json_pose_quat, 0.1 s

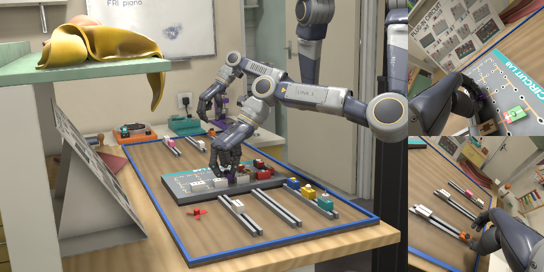R 366 -476 88, 0 0 -100, 100 -1 0, 27, tips 15 26 125, 24 68 126, 6 67 125, -10 40 66, -22 39 59. L 510 43 53, 2 -1 -100, -100 -1 -2, 13, tips 15 -32 124, 24 -60 125, 6 -60 125, -10 -42 56, -22 -41 51. Base. Camera 881 1039 424, -29 -92 -24, -95 32 -6
{"right": {"position": [0.366, -0.476, 0.088], "rotation": [0.001, -0.710, -0.704, -0.001], "gripper": 0.027, "thumb": [0.015, 0.026, 0.125], "index": [0.024, 0.068, 0.126], "middle": [0.006, 0.067, 0.125], "ring": [-0.010, 0.040, 0.066], "little": [-0.022, 0.039, 0.059]}, "left": {"position": [0.510, 0.043, 0.053], "rotation": [0.003, -0.712, 0.703, -0.009], "gripper": 0.013, "thumb": [0.015, -0.032, 0.124], "index": [0.024, -0.060, 0.125], "middle": [0.006, -0.060, 0.125], "ring": [-0.010, -0.042, 0.056], "little": [-0.022, -0.041, 0.051]}, "base": [0.000, 0.000, 0.000]}

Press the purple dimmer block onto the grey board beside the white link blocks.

{"right": {"gripper": 0.026, "thumb": [0.015, 0.025, 0.125], "index": [0.024, 0.068, 0.125], "middle": [0.006, 0.068, 0.125], "little": [-0.022, 0.040, 0.059]}, "left": {"position": [0.510, 0.043, 0.047], "gripper": 0.000, "thumb": [0.018, -0.052, 0.117], "index": [0.022, -0.049, 0.121], "middle": [0.005, -0.051, 0.121], "little": [-0.021, -0.041, 0.051]}}
